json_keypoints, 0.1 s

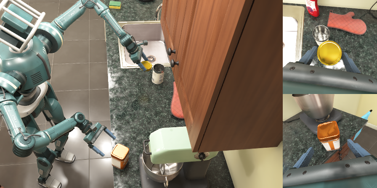R 570 -206 111, 81 -14 -57, -17 -99 0, 105. L 595 373 181, 57 11 -82, 17 -99 -1, 79. Camera 913 -976 1498, -15 64 -76, 96 29 5
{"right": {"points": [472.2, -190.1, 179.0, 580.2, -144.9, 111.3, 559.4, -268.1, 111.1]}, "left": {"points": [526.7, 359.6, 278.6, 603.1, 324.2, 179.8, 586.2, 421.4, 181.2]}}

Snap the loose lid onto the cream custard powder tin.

{"right": {"points": [472.5, -189.8, 178.8, 580.5, -144.6, 111.0, 559.8, -267.8, 110.9]}, "left": {"points": [568.3, 388.8, 278.0, 642.4, 360.9, 177.4, 623.1, 448.0, 178.6]}}
